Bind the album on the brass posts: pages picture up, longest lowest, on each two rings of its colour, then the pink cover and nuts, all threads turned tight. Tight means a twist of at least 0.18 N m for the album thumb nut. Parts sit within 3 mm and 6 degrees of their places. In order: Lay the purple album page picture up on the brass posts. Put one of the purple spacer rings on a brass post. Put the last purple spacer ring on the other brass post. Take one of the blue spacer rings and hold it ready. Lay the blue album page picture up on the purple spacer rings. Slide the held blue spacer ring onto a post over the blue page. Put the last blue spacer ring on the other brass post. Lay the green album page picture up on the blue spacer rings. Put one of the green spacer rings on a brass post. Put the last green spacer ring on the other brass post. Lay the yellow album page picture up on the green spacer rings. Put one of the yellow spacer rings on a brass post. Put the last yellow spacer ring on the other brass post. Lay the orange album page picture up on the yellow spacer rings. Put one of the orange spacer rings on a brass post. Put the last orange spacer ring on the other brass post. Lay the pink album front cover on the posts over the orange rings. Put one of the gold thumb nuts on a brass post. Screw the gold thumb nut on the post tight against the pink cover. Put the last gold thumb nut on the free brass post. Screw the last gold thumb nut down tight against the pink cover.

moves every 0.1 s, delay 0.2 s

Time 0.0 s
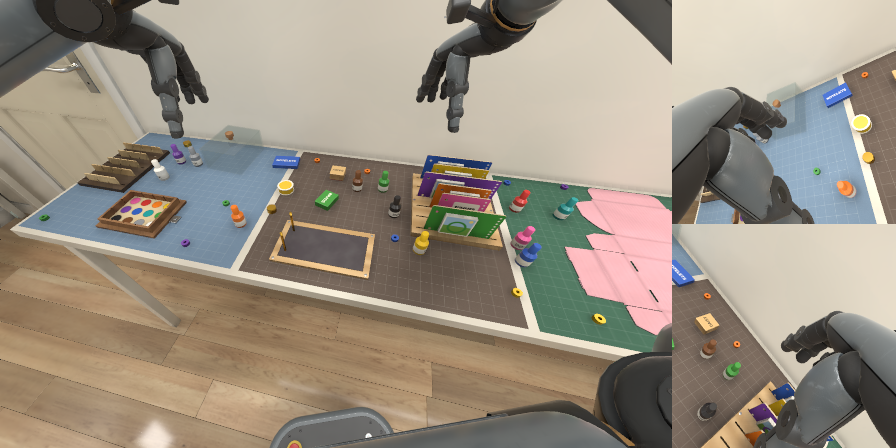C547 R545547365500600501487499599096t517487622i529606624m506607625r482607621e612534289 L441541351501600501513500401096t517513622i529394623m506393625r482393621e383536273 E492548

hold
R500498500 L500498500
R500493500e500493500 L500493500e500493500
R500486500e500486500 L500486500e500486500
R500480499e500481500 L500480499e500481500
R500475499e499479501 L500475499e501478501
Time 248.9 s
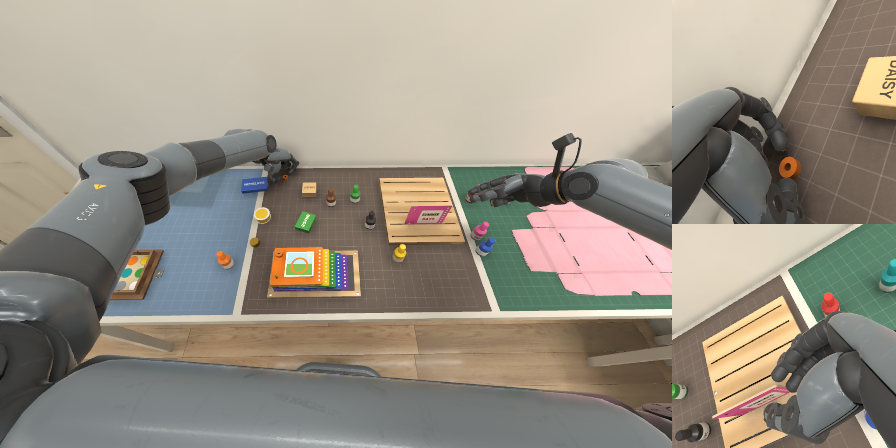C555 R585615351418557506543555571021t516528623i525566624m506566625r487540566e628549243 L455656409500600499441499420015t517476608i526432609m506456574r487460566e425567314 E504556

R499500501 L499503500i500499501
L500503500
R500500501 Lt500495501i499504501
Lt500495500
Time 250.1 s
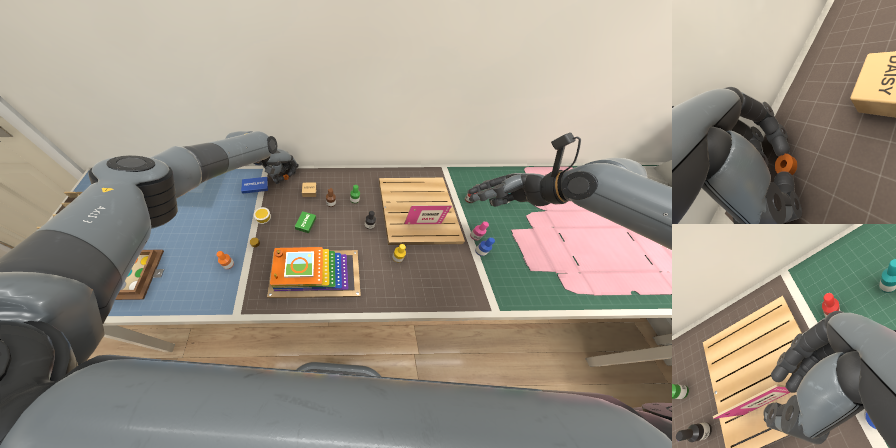C555 R584615351418557506543555571021t516528623i525566624m506566625r487540566e628549244 L455657410500600500441500420006t517470607i525439609m506456574r487460566e426568314 E504556

Lt500497499i500504499m500500497r500500497
Lm500500497r500500497
Lm500500497r500500497
Lm500500497r500500497
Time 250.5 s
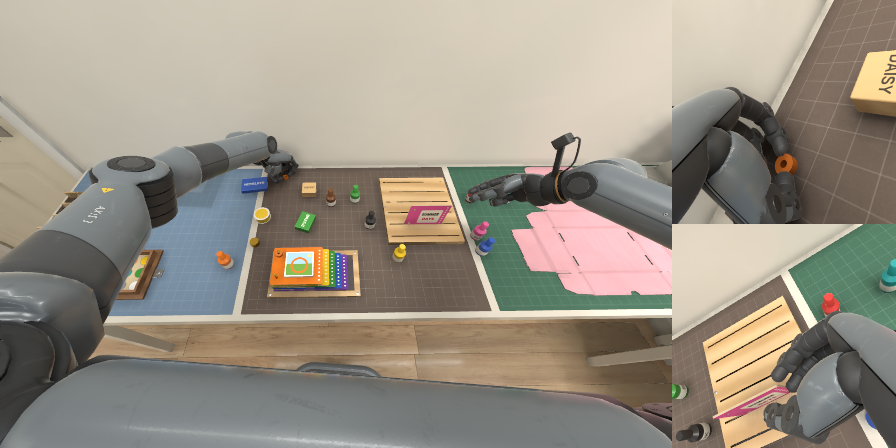C555 R584615351418557506543555571021t516528623i525566624m506566625r487540566e628549244 L455657410500600500441500420005t517470607i525440608m506456571r487459563e426568314 E504556

Lm500500497r500499497
L499499499i500504499m500500497
L499494499
L499488493500504500500
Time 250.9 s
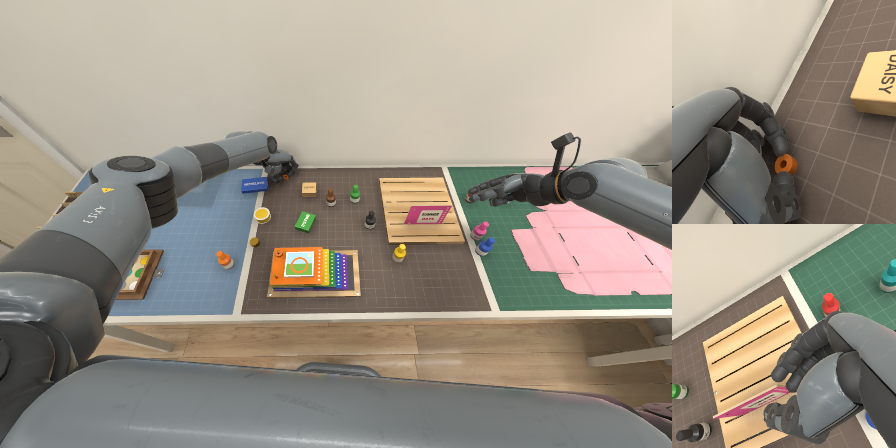C555 R584615351418557506543555571021t516528623i525566624m506566625r487540566e628549244 L455657410500600500441500420005t517470607i525440608m506456568r487459560e426568314 E504556

L501483483500510500500
R501500498 L503478469500519500500e463478490
L505473455500528499500e458477485
L505471447499533499500
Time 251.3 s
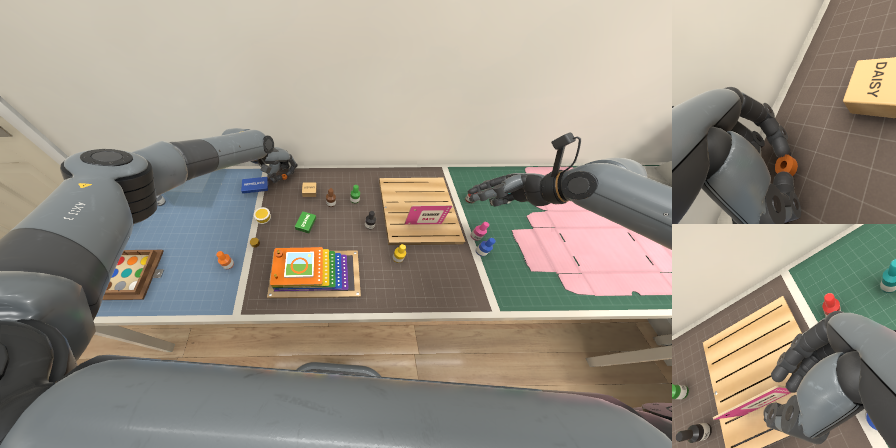C555 R584615351418557506543555571021t516528623i525566624m506566625r487540566e628549244 L455653406499600500435500424005t517470607i525441609m506456566r487458558e419564312 E504556

R499499500 L505471443499535499500
L505473442499535499500
L506477441499535500500e477486483
L506481440499536500500e481486484
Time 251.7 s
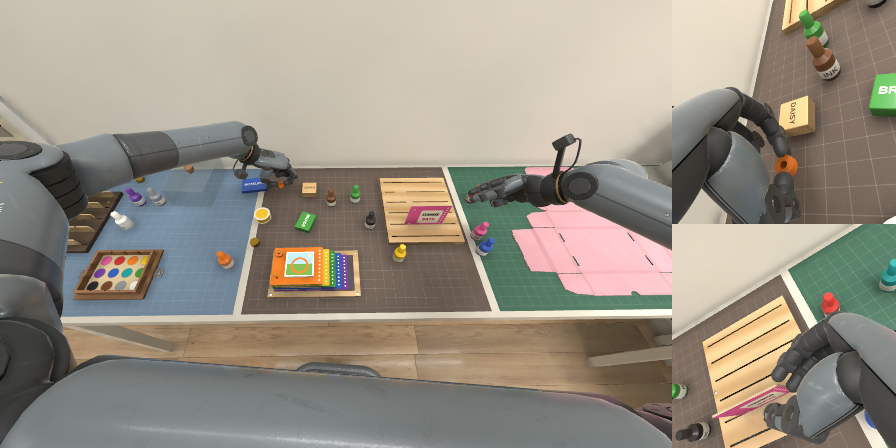C555 R585615351418557506543555571021t516528623i525566624m506566625r487540566e628549244 L457641386500600501409500460005t517470607i525441609m506456566r487458558e402555305 E504556

L507483439498536499500e484489485
L507487438498535499500e487491487
R500500500 L507490438498535500500e490491490
L506493436498536500500e492495491
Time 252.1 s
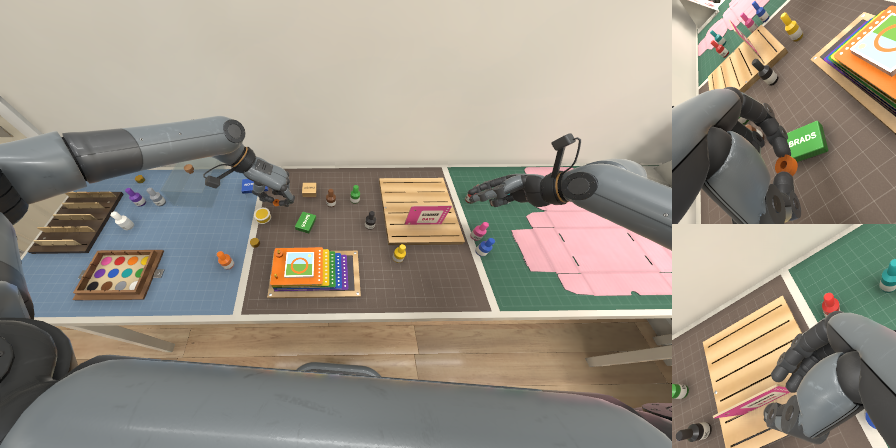C555 R584615351418557506543555571021t516528623i525566624m506566625r487540566e628549244 L460633360500600502401500510005t517470607i525441609m506456566r487458558e392550297 E504556

L507496436499535500500e493496492
L507499437499535500500e495496495
L507501439499534500500e499498499
L505507451498527500500
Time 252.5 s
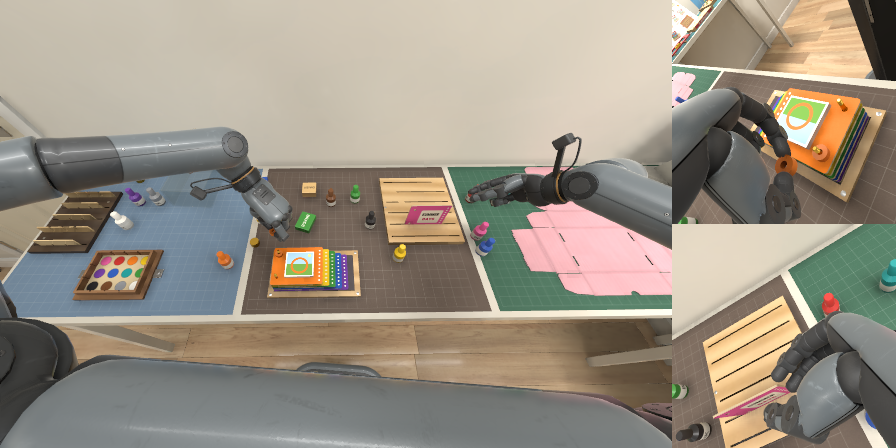C555 R584615351418557506543555571021t516528623i525566624m506566625r487540566e628549244 L463630333500600501418499558005t517470607i525441609m506456566r487458558e388546292 E504556

L504515470499516500500
R499500501 L502515486499508500500
L501508496
hold
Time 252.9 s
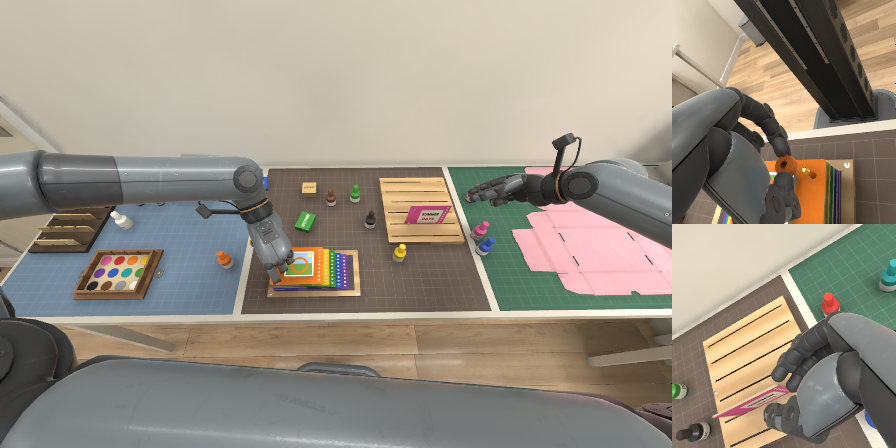C555 R584615351418557506543555571021t516528623i525566624m506566625r487540566e628549244 L465633313500600501446499584005t517470607i525441609m506456566r487458558e388547293 E504556

hold
hold
L499504500
L498508501499500499500
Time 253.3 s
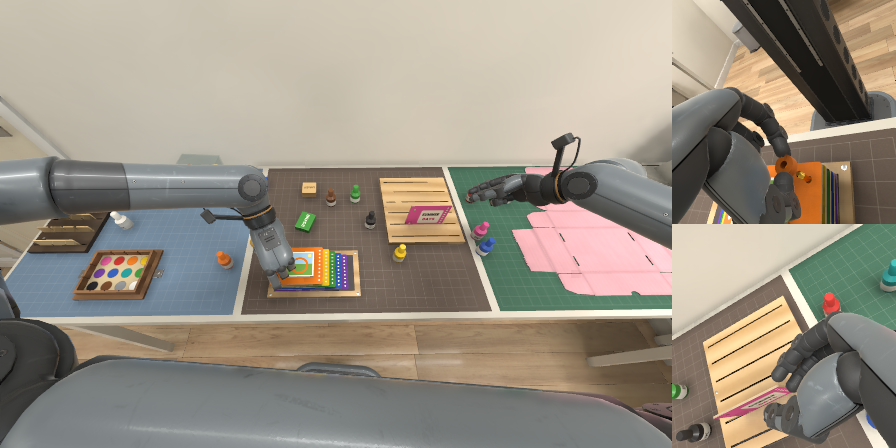C555 R584615351418557506543555571021t516528623i525566624m506566625r487540566e628549244 L465635312500600500449500586005t517470607i525441609m506456566r487458558e389549293 E504556

R500500500 L499509501
L500508501
L500509500
L500511500
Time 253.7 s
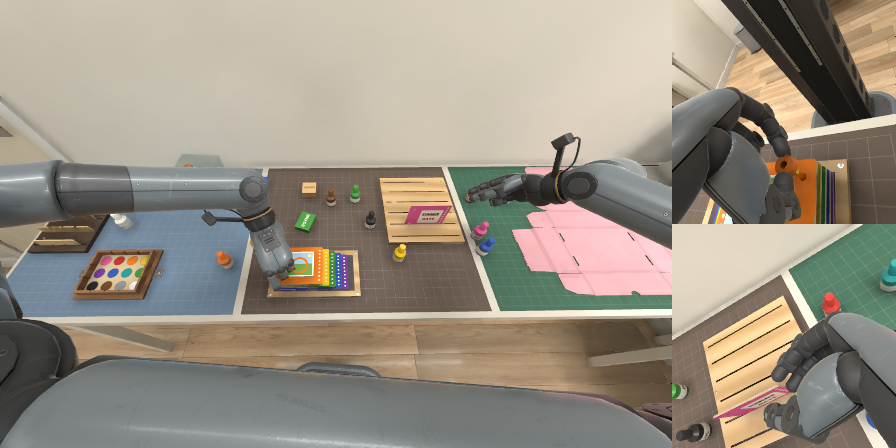C555 R584615351418557506543555571021t516528623i525566624m506566625r487540566e628549244 L465638312501600499449501586005t517470607i525441609m506456566r487458558e389550293 E504556

L500511500
L500510500t501497500
Lt500499500i500501500
Lt500501500i500499500
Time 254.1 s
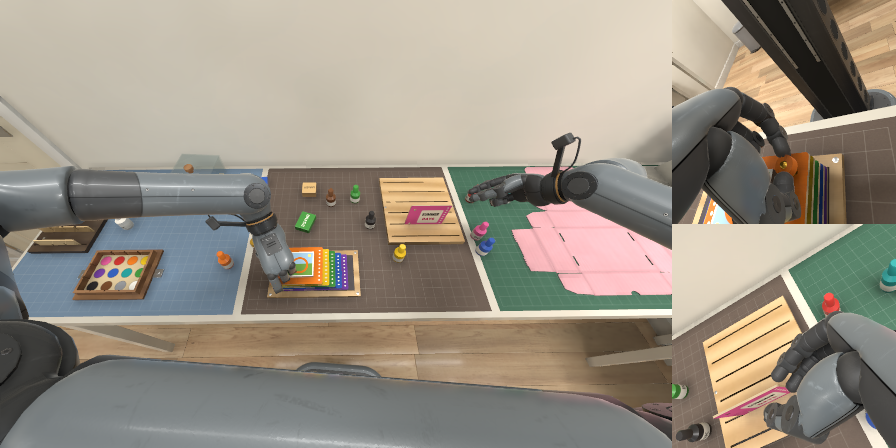C555 R584615351418557506543555571021t516528623i525566624m506566625r487540566e628549244 L465642312501600499449501586005t517470607i525441609m506456566r487458558e390553294 E504556

hold
L500500500t500502500i500498500
Lt500503500i500497500
Lt500506501i501493500m500500501r500500501
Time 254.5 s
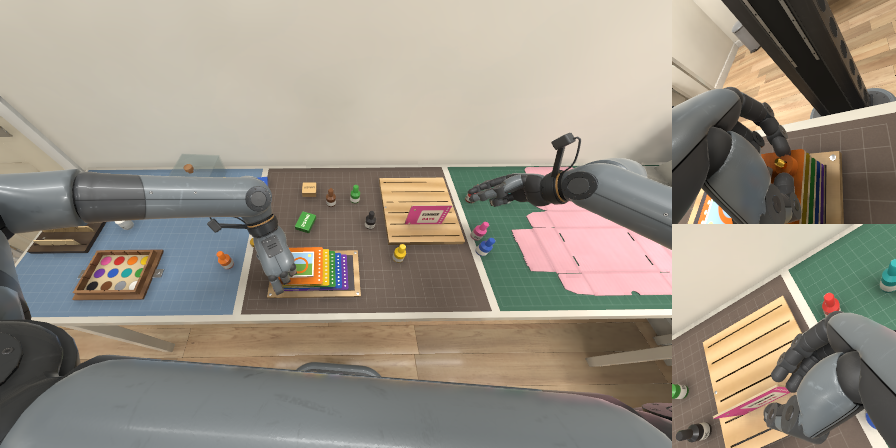C555 R584615351418557506543555571021t516528623i525566624m506566625r487540566e628549244 L465643312501600499449501586007t517471607i525440609m506456566r487458558e390553294 E504556

Lt501504500m500501505r500501504
Lt501501500m500500506r500501506
Lm500500506r500501505
Lm500500504r500500504
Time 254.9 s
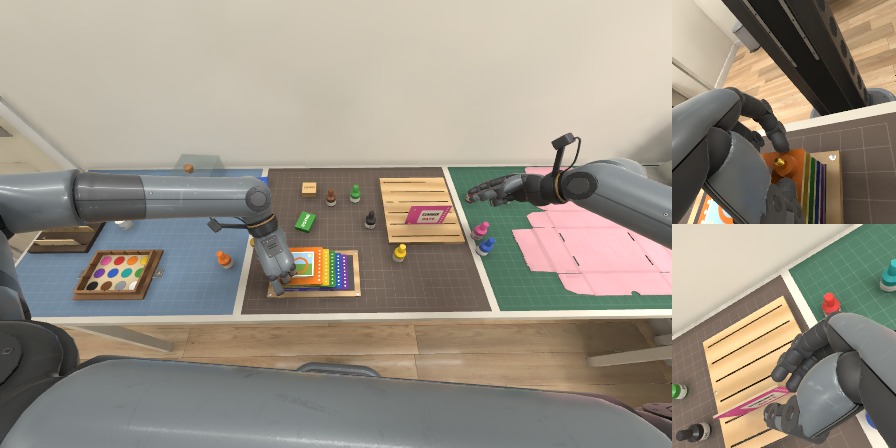C555 R584615351418557506543555571021t516528623i525566624m506566625r487540566e628549244 L465644312501600499449501586015t517476608i526434609m506456567r487459560e390553294 E504556

Lm500500503
hold
Lr500500501
hold
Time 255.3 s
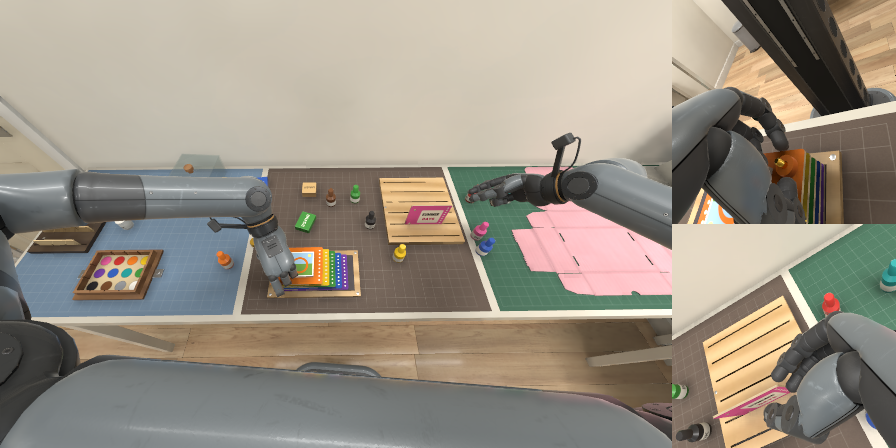C555 R584615351418557506543555571021t516528623i525566624m506566625r487540566e628549244 L465644312501600499449501586014t517475607i526432609m506456574r487460566e390553294 E504556

L499498500
R501503501504497501500 L498490500500499500500
R501507503510494502500e500507498 L493481501500497500500
R502511504516489503500e499519497 L476482506500488500500
R503514506520486504500e496537496 L458487510500480500500
R502517506523484505500e490555497 L448490513500475500500
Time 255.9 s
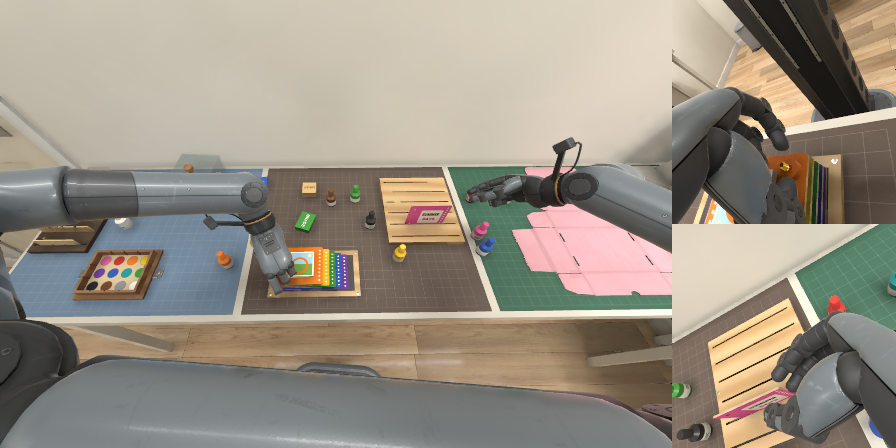C555 R584616352417555506539551577021t516528623i525566624m506566625r487540566e628551243 L464639313501600499447501585014t517475607i526432609m506456575r487460567e389551292 E504556

R502518507524483505500 L445490514500474500500
R503519507524484505500 L445490514499474500500
R503520506522485504500 L446490514499474500500
R502522504516489502500 L447490514500474501500
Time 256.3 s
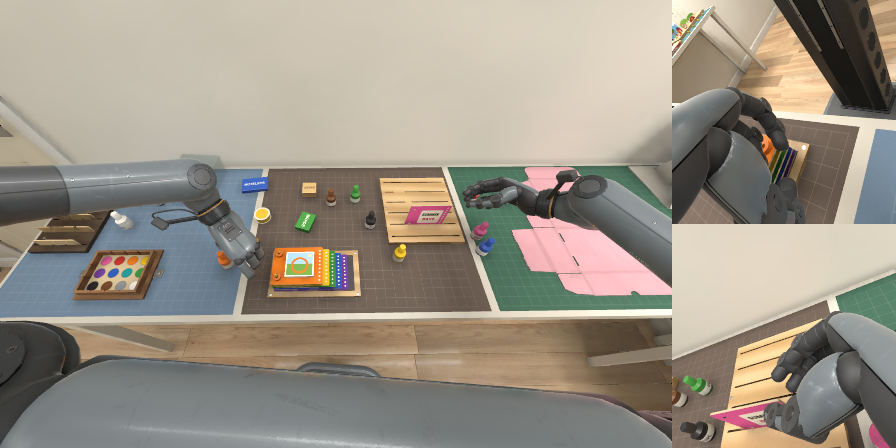C555 R585622354412548503519529594021t516528623i525566624m506566625r487540566e624572243 L446635317501600500425501566014t517475607i526432609m506456575r487460567e379541277 E504556

R500521503509494501500 L446490515500474501500
R500513501504498501500 L445490514499474500500
R500504500501499500500 L445490514500474500500
L447490513500475501500
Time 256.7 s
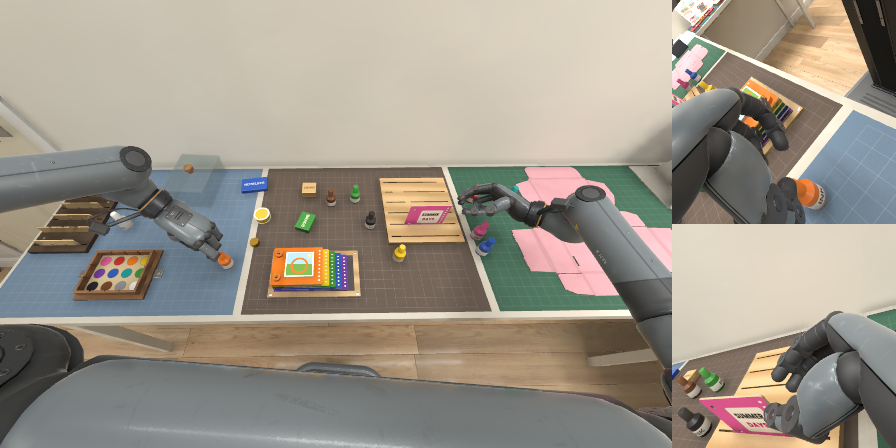C555 R586632356409542498499501600021t516528623i525566624m506566625r487540566e614589249 L419630324501600500404501527014t517475607i526432609m506456575r487460567e376532264 E504556

R500500500 L450490512500476501500
L461492509500481500500
L473495507500487500500
R500500500 L486498504500493501500
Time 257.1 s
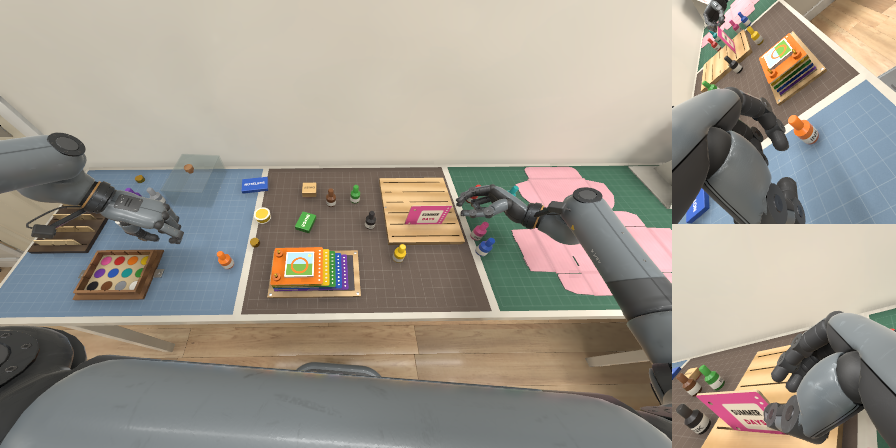C555 R586633356409542498498500600021t516528623i525566624m506566625r487540566e613589250 L399626329501600500400501494014t517475607i526432609m506456575r487460567e376528258 E504556

L495499501500498501500
hold
L501500500
hold
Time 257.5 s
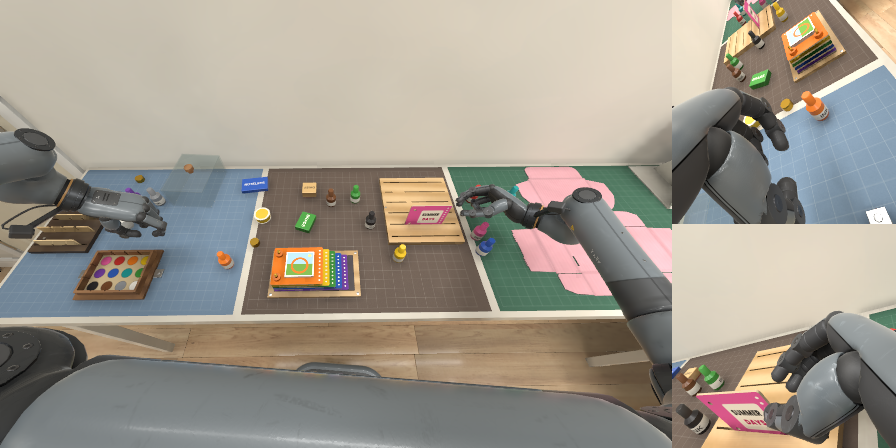C555 R585633356409542498498500600021t516528623i525566624m506566625r487540566e614589249 L389624331501600500403501477014t517475607i526432609m506456575r487460567e376527257 E504556

hold
R493503500
R487505500500499500500
R484506499
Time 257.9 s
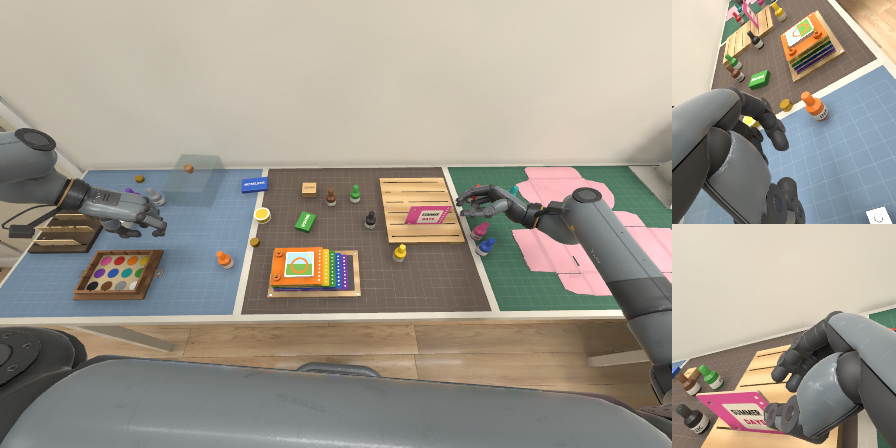C555 R585633356409542498498500600021t516528623i525566624m506566625r487540566e614589249 L389624331500600500403501478014t517475607i526432609m506456575r487460567e376527257 E504556

R485505500
R487506499
R488505499
R493503500
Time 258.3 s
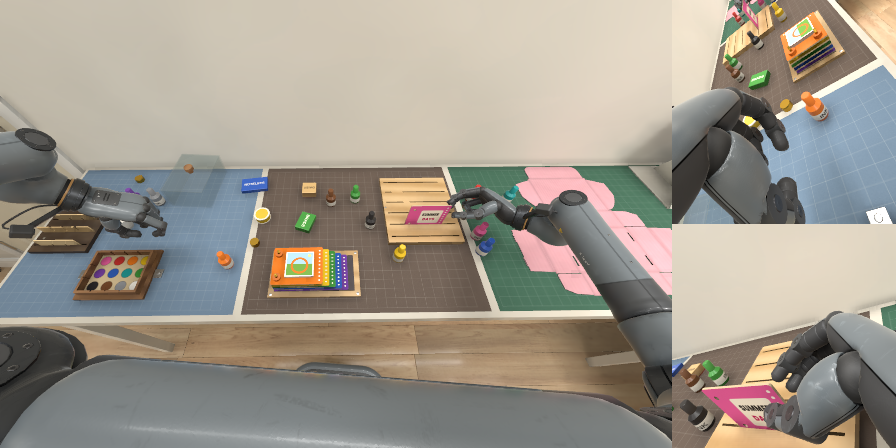C555 R580635356409542497497500600021t516528623i525566624m506566625r487540566e612591249 L389624331500600500403501478014t517475607i526432609m506456575r487460567e376527257 E504556

R498501500
hold
Rt500502500i500498500m500497500
Rt500504500i500496500m500495500
Ri500496500m500495500
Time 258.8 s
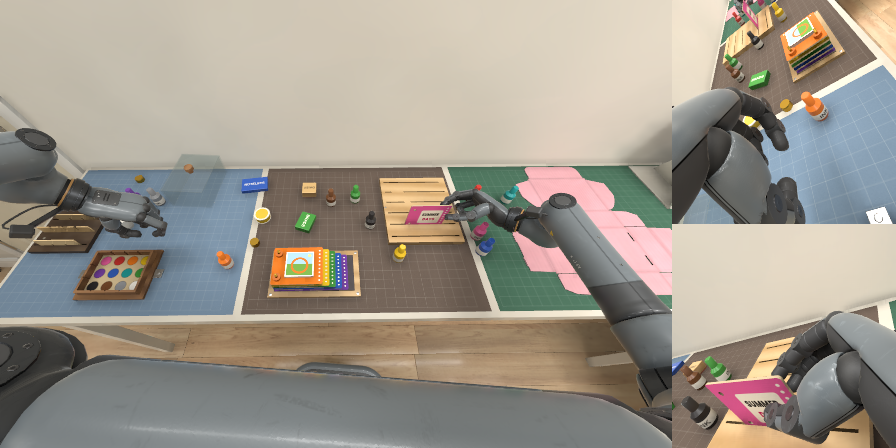C555 R576637356409542497497500600021t516528623i525566624m506566625r487540566e612592249 L389624331500600500403501478014t517475607i526432609m506456575r487460567e376527257 E504556

Rt500503500i500496500m500495500
Rt500503500i500496500m500495500
Rt500503500i500495500m500495500
Rt500503500i500495500m500495500
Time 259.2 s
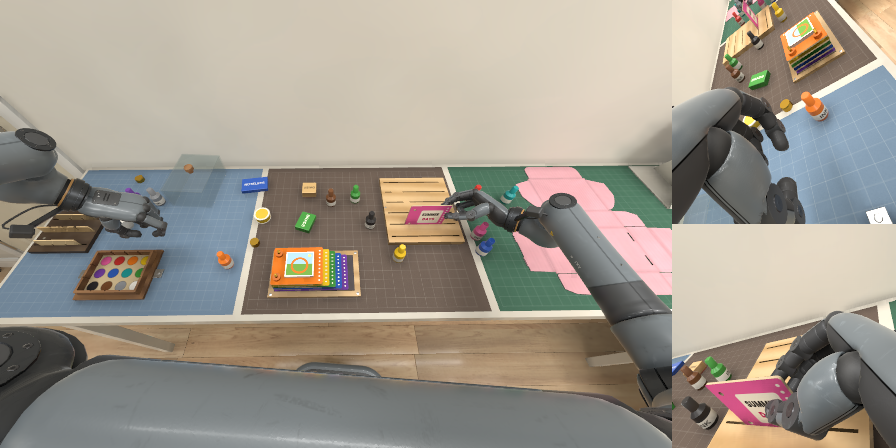C555 R576637356409542497497500600012t517532623i525561625m506560625r487540566e612592249 L389624331500600500403501478014t517475607i526432609m506456575r487460567e376527257 E504556

Rt500503500i500495500m500495500
Rt500504500i500495500m500495500
Ri500496500m500499500
Rt501505499i500497499m500496498
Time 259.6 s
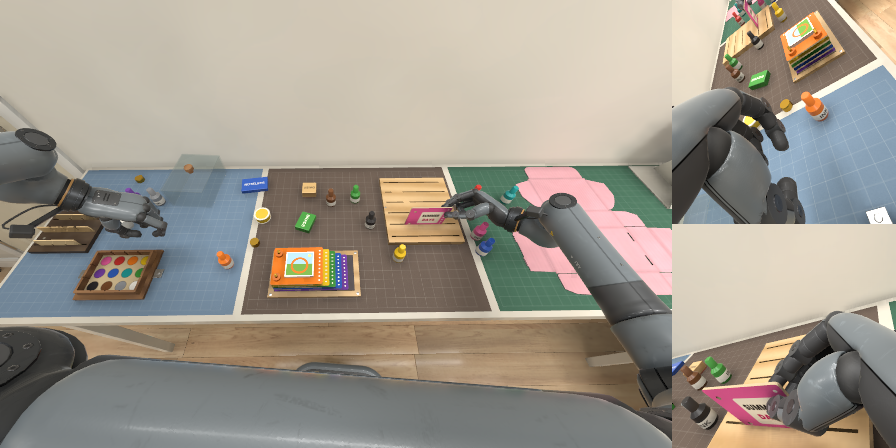C555 R576637356409542497497500600003t517536623i524556625m506555625r487540566e612592249 L389624331500600500403501478014t517475607i526432609m506456575r487460567e376527257 E504556

Rt502518493i499492496m500490494r500500498
Rt504529486i499486493m500484491r500500497
Rt505531484i499485493m500483490r500500497
Ri499484493m500482490r500500497
Rt505530485r500500497
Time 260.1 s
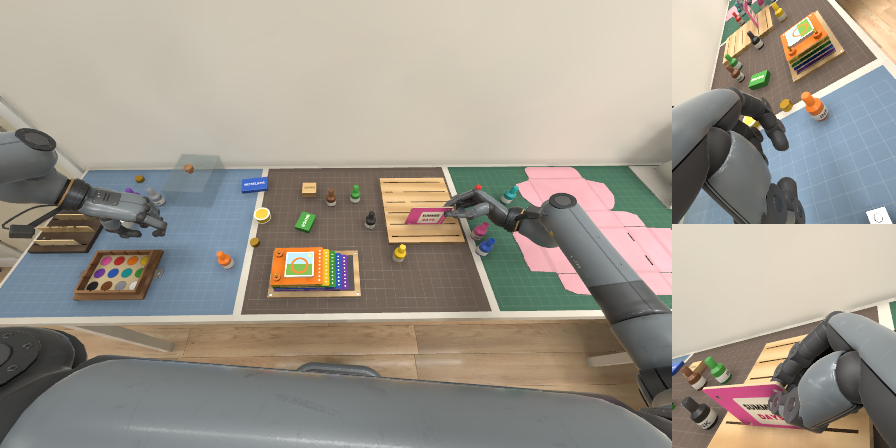C555 R576637356409542497497500600000t516539623i524552624m506553625r487540564e612592249 L389624331500600500403501478014t517475607i526432609m506456575r487460567e376527257 E504556

Ri499484492r500500497
Rr500500497
hold
R501498499r500501498
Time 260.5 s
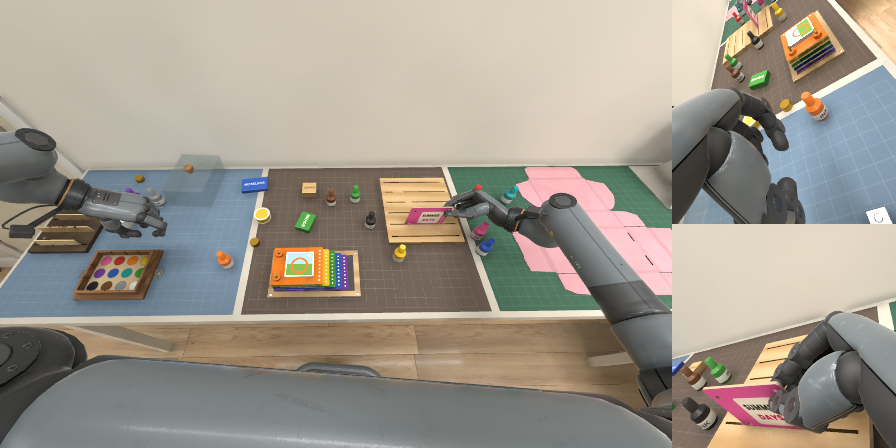C555 R576637356409542497497500600000t516539623i524552624m506553625r487540560e612592249 L389624331500600500403501478014t517475607i526432609m506456575r487460567e375527257 E504556

R501488499e506492499
R500474500e511486496
R499462499i499485493r500501498e514482494
R499454499e515480493
R498451499499499501500e515477494
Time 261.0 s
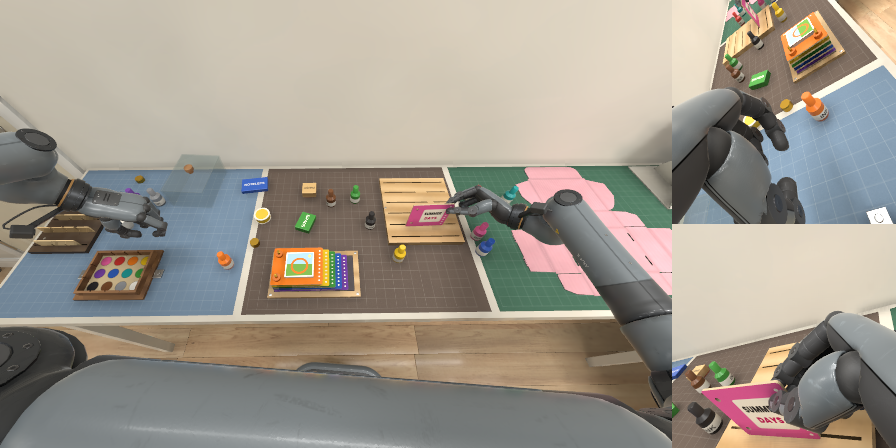C555 R576632356409542497497500600000t516539623i524552624m506552625r487541558e614589247 L389624331500600500403501478014t517475607i526432609m506456575r487460567e375528257 E504556

R493455498497500501500
R473474493488501499500
R452495486478503497500
R442505483473503496500
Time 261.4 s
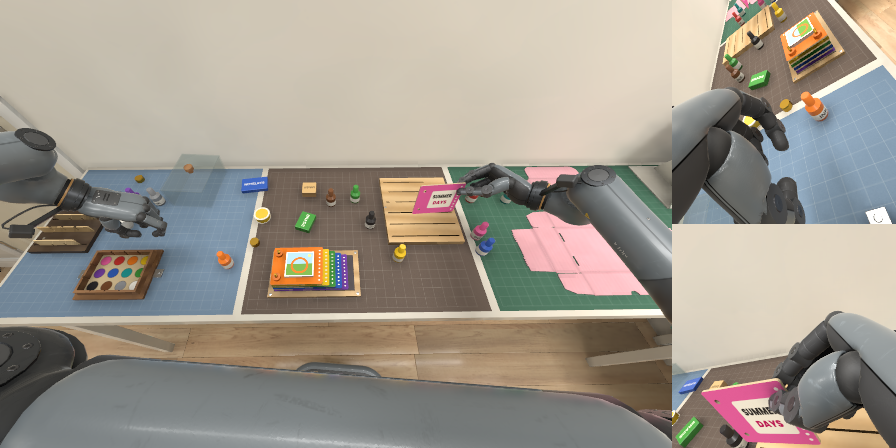C555 R575612356409542496497502600000t516539623i524553624m506552625r487542556e620579245 L389624331500600500403501478014t517475607i526432609m506456575r487460567e375527257 E504556

R440508482472503496500
R441508483472504496500
R442509483472505496500
R443509483472505496500
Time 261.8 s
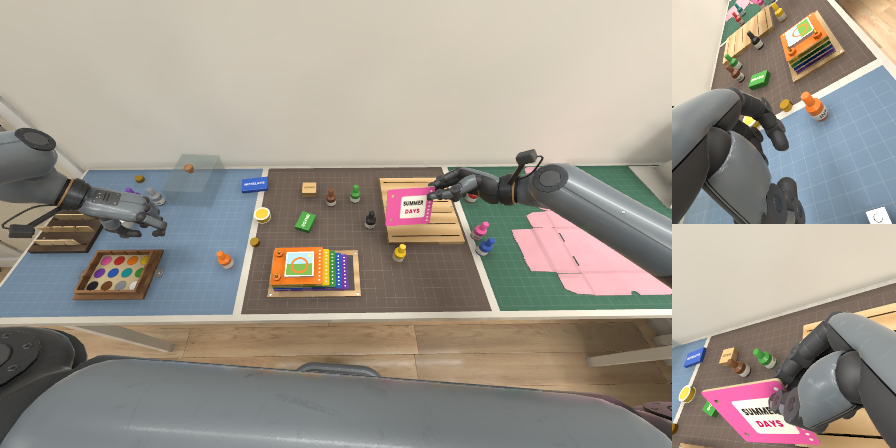C555 R553612348412544484502538592000t516539623i524553624m506552625r487542556e625564250 L389624331500600500403501478014t517475607i526432609m506456575r487460567e376527257 E504556

R443509482472504496500
R442508482472504496500
R441509483472504496500
R441509483472504496500
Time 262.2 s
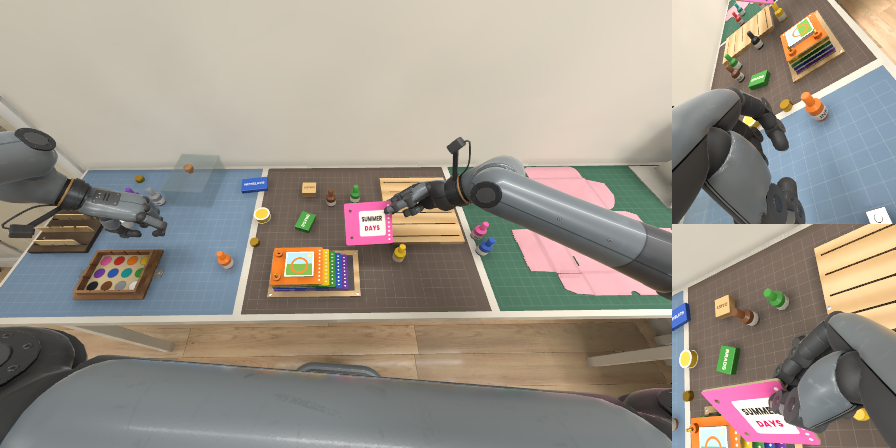C555 R528616340413541472511571569000t516539623i524553624m506552625r487542556e621566263 L389624331500600500403500478014t517475607i526432609m506456575r487460567e375527257 E504556

R441509483472504495500
R443510483473504495500
R448511484475503496500
R464516489483502497500
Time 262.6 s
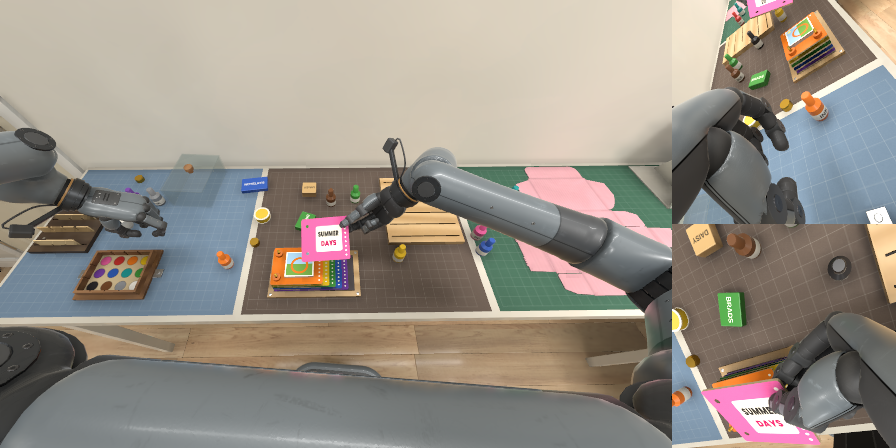C555 R503620333413533463520592534000t516539623i524553624m506552625r487542556e608575281 L389624331500600500403500478014t517475607i526432609m506456575r487460567e375527257 E504556

R481519494491501499500
R495513497497501500500
hold
hold
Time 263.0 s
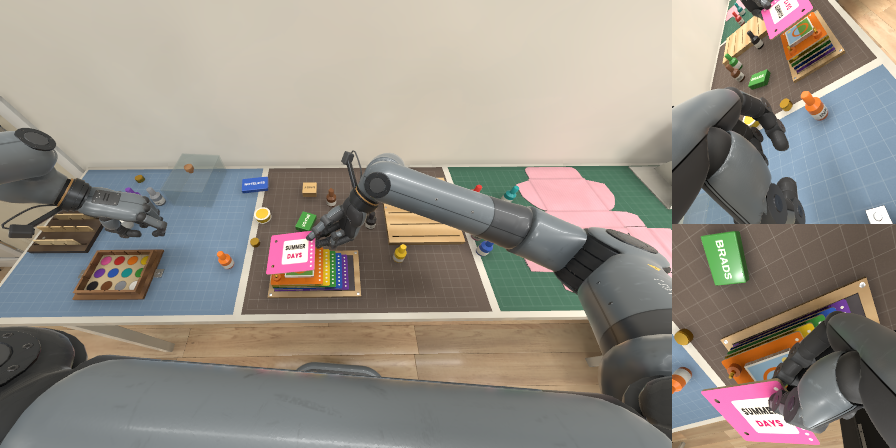C555 R487625328414527458526596509000t516539623i524553624m506552625r487542556e594581290 L389624331500600500403501478014t517475607i526432609m506456575r487460567e376527257 E504556

L500500500
hold
R499500500
R499502500
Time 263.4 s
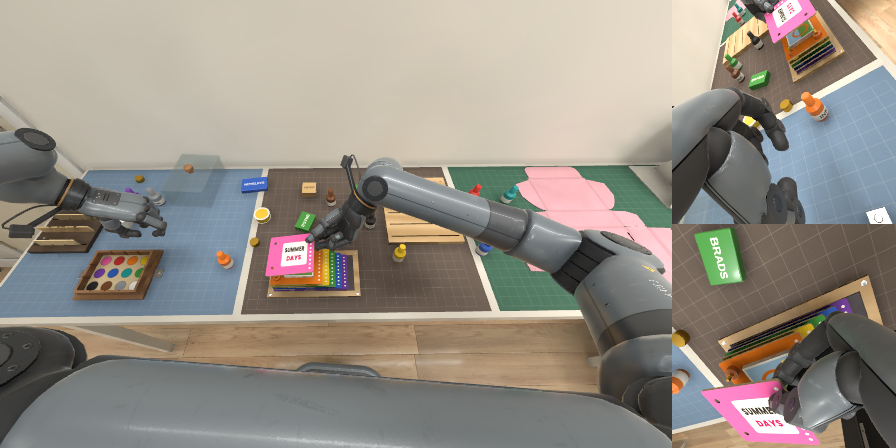C555 R486627327413526458525596507000t516539623i524553624m506552625r487542556e594581290 L389624331500600500403501478014t517475607i526432609m506456575r487460567e375527257 E504556

R500506500500500499500
R500510500501500499500
R499511500501500499500
R499508500
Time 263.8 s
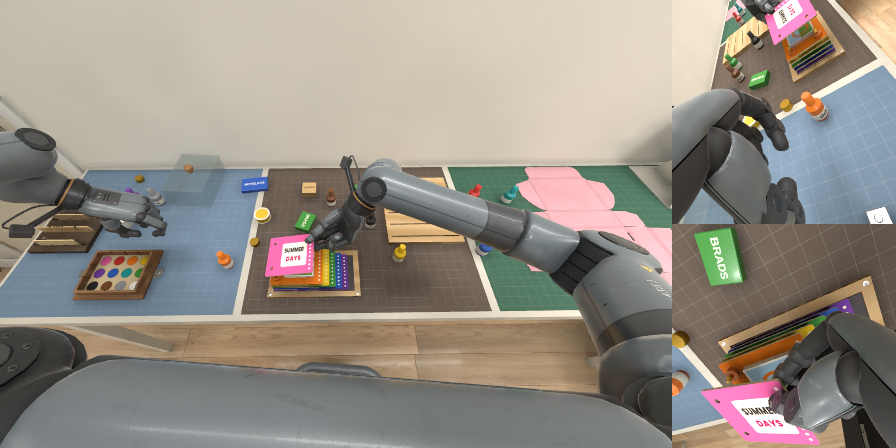C555 R486628327413527458526596507000t516539623i524553624m506552625r487542556e593582290 L389624331500600500403501478014t517475607i526432609m506456575r487460567e375527257 E504556

hold
hold
hold
R500500500
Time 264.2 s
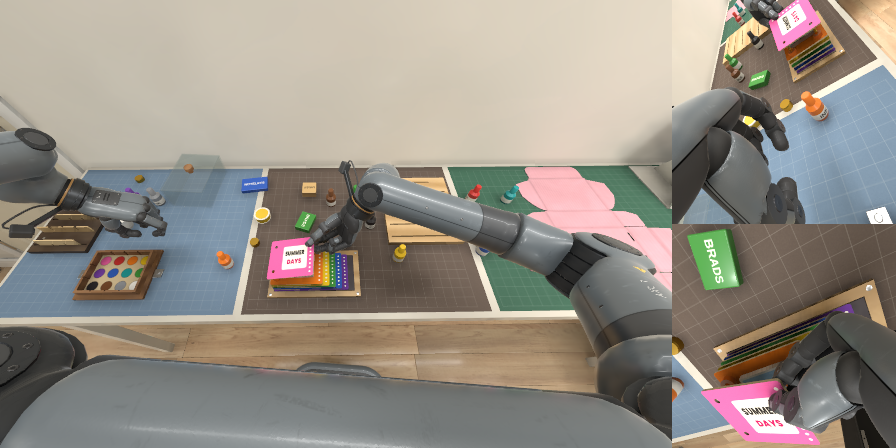C555 R486632327414528458527596508000t516539623i524553624m506552625r487542556e593583290 L389624331501600500403501478014t517475607i526432609m506456575r487460567e376527257 E504556

R500501500
R501503499500499500500
R501506499501499500500
R501507499
R501507500
R500506500
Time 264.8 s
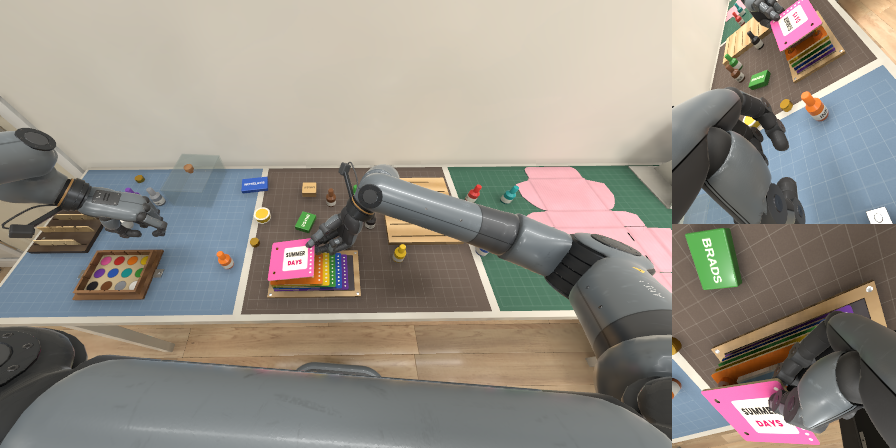C555 R486633327414528457527596509000t516539623i524553624m506552625r487542556e593583289 L389624331501600500403501478014t517475607i526432609m506456575r487460567e376527257 E504556

R500505500
R500503500
hold
hold
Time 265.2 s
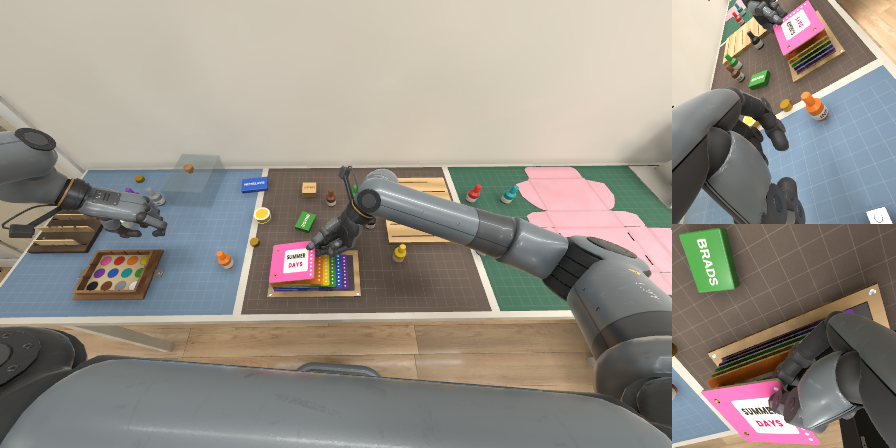C555 R486636327414528457527596509000t516539623i524553624m506552625r487542556e592584289 L389624331500600500403501478014t517475607i526432609m506456575r487460567e376527257 E504556

Rt504523490i499487495m500487493r500501500
Rt501508497i500496498m500496498r500501500
Rt500499500i500501500m500501500r500499500
Rt500499500m500501500r500499500
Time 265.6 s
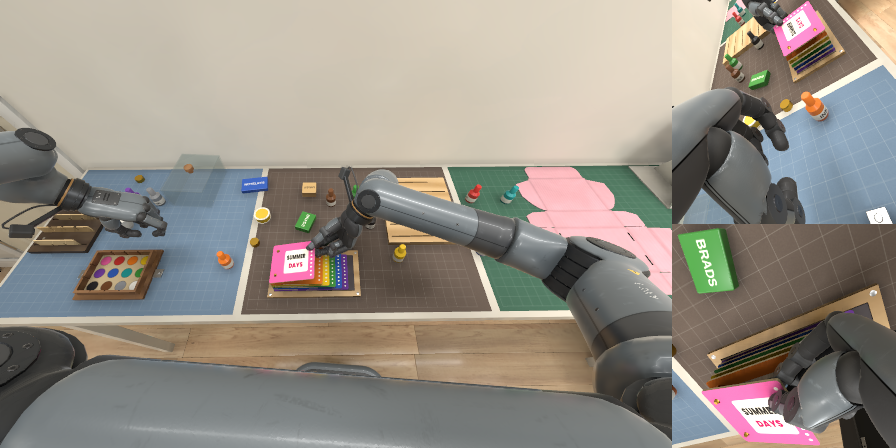C555 R486636327414528457527596509000t517539623i524553625m506552625r486543556e592584289 L389624331500600500403501478014t517475607i526432609m506456575r487460567e376527257 E504556

Rt500499500i500502500m500502500
Rt500498500i500502500
Rm500502499
hold
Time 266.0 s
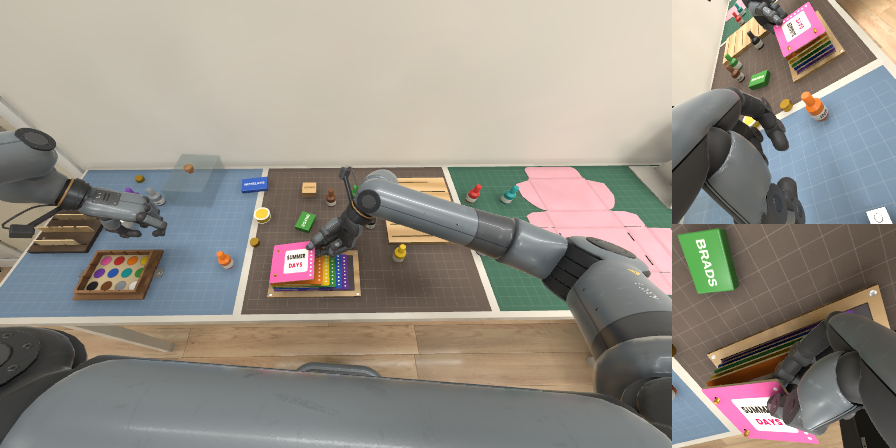C555 R486636327414528458527596509002t517536623i524555625m506554625r487542556e592584289 L389624331500600500403501478014t517475607i526432609m506456575r487460567e376527257 E504556

Rt500499500i500502500m500502500
R499497499501503497500t500493500i501508500m500510500r500499504
R498494497502507493500i501508500r500500506e504492502
R497494496504510490500r500500507e504490503
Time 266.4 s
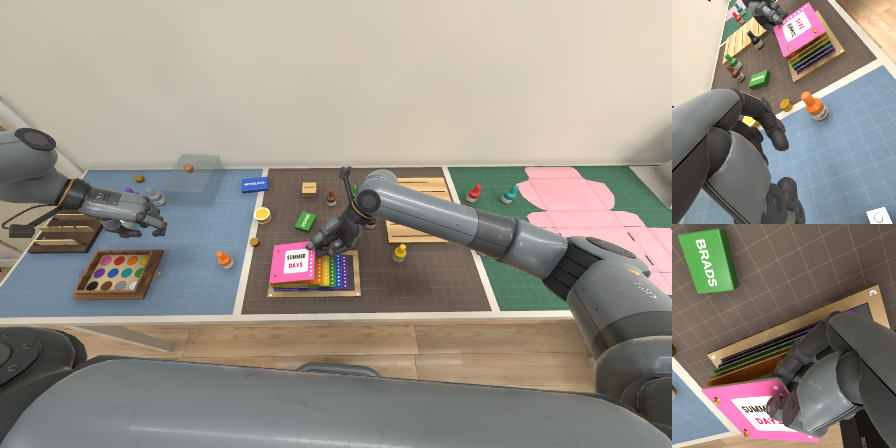C555 R486636327414529458527596509006t517535623i524558625m506557625r487542556e592584289 L389624331500600500403501478014t517475607i526432609m506456575r487460567e376527257 E504556

R497495497505512489500i500503500m500504500r500499506
R497496497505514488500m500501500r500499504
R497498497505514488500
R497500498504512490500r500500501
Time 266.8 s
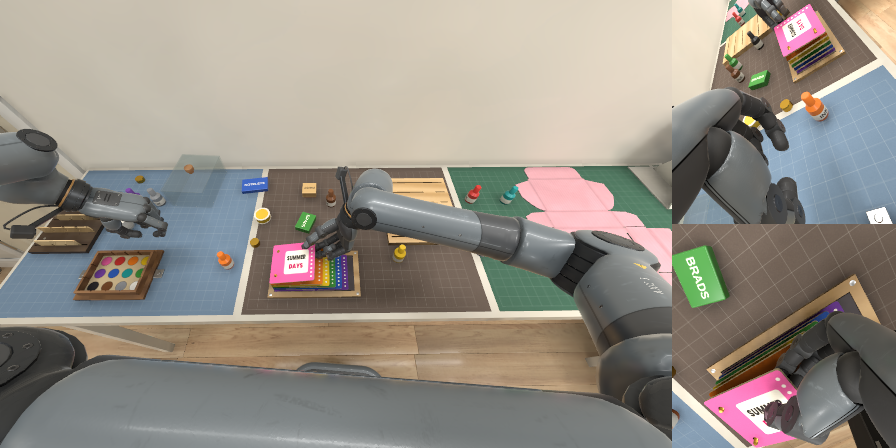C555 R485635327414544474543590510021t517529623i525565625m506566624r487541565e593581290 L389624331501600500403501478014t517475607i526432609m506456575r487460567e376528258 E504556

R497501498503509492500r500500501
R498501499501505495500
hold
R501500500500500500500
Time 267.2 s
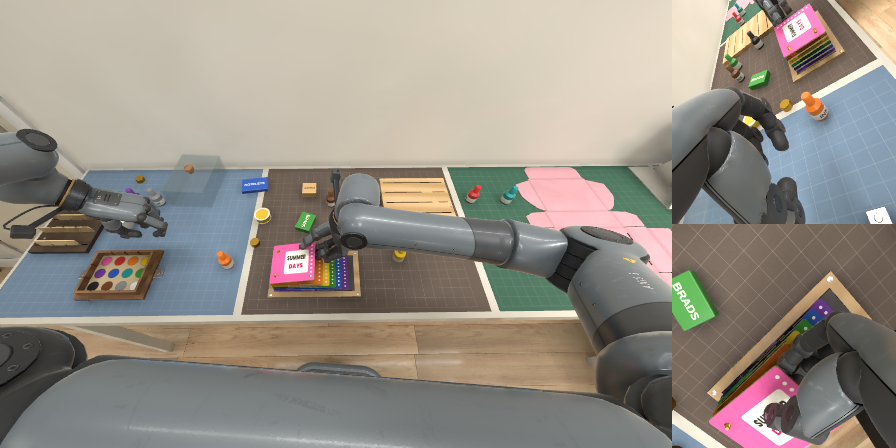C555 R484635326418557490556582507021t517528623i525566625m506566624r487540566e591581292 L389624331500600500403501478014t517475607i526432609m506456575r487460567e376528258 E504556

hold
hold
R506500500
R512499500
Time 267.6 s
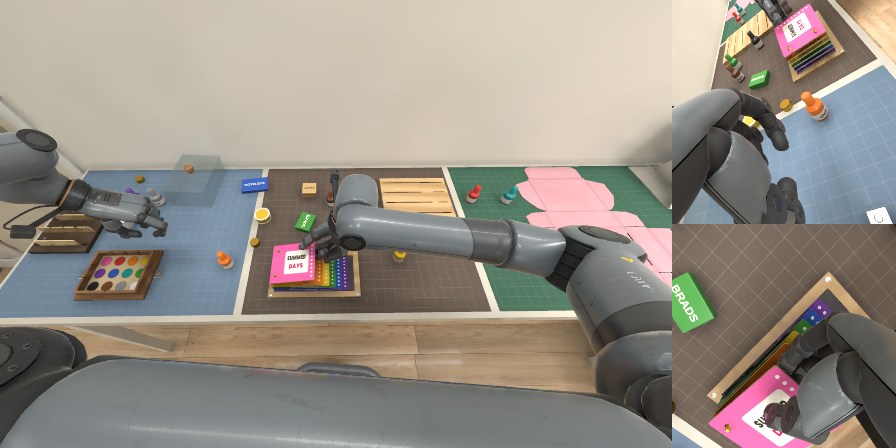C555 R484635326418557491557582506021t517528623i525566625m506566624r487540567e591581292 L389624331500600500403501478014t517475607i526432609m506456575r487460567e375528257 E504556

R516497500
R517493500
R519484501501498499500
R523477503504494497500
